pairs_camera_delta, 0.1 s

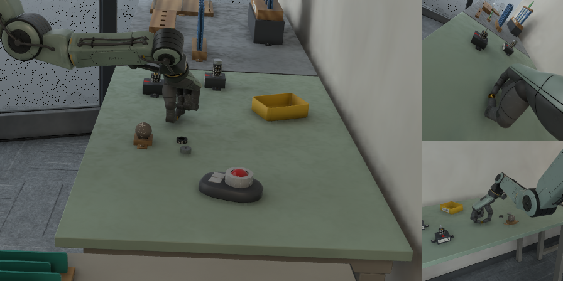R -91 -52 1842, -6 92 38, 33 -34 88, 3, tips 23 40 128, 24 72 130, 8 53 78, -13 50 70. Camera 1416, 6 -92 -38

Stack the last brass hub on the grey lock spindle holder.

position x=+1 y=-32 z=-8 grip=-3 thumb thumb_x=+0 thumb_y=+2 thumb_z=-1 index index_x=+0 index_y=-3 index_z=-1 middle middle_x=+0 middle_y=+1 middle_z=-1 ring ring_x=+0 ring_y=+1 ring_z=-1
